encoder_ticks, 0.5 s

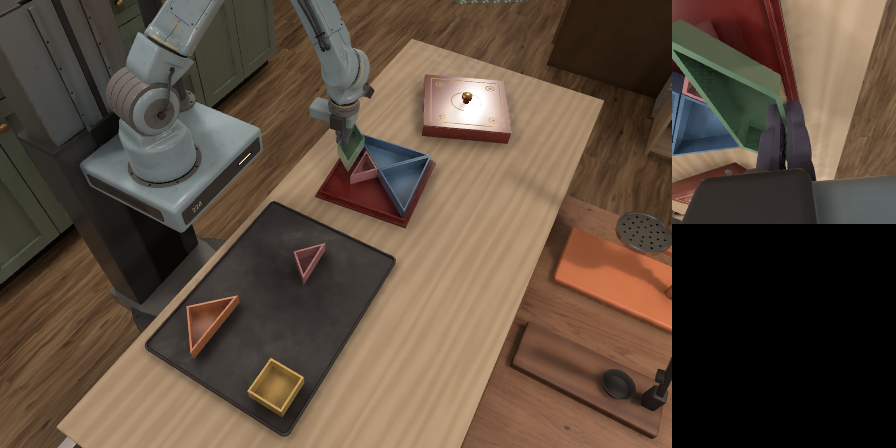R joints -75 43 -50 123 42 46 59, 394 252 77, 0 0 -100, -100 -9 0, 3. Torso joints 532. Base. Camera 818 -542 881, -30 55 -78, 87 50 1
1199,2537,1478,3451,2530,2572,2719,3,532,0,0,2048

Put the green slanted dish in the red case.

1197,2540,1480,3447,2532,2572,2722,0,532,0,0,2048
